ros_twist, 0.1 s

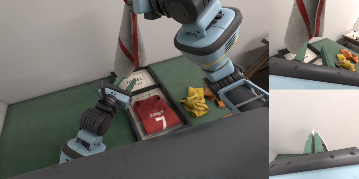R 552 -125 1277, 92 29 -25, 30 -95 0, 5. L 465 -81 1027, 76 -64 -10, -65 -76 -1, 41. Base. Head -15 52. Camera 130 -19 1398, 59 -16 -79, -26 -97 0

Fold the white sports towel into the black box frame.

right_twist: {linear: {x: 0.000, y: 0.000, z: 0.000}, angular: {x: 0.00, y: 0.00, z: 0.00}}
right_gripper: {position: 0.004}
left_twist: {linear: {x: 0.000, y: 0.000, z: 0.000}, angular: {x: 0.00, y: 0.00, z: 0.00}}
left_gripper: {position: 0.041}
cmd_vel: {linear: {x: 0.000, y: 0.000}, angular: {z: 0.00}}
head: {pan: 0.00, tilt: 0.00}
